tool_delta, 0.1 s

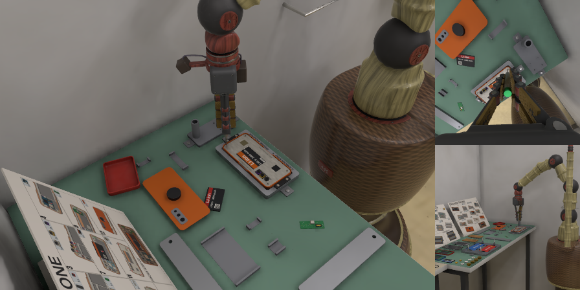R -5 619 660, 1 100 0, -1 0 100, 10. Base. Camera 1567, -3 72 69, 100 4 0

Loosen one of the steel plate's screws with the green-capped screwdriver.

R501499499500500556490 B500500500
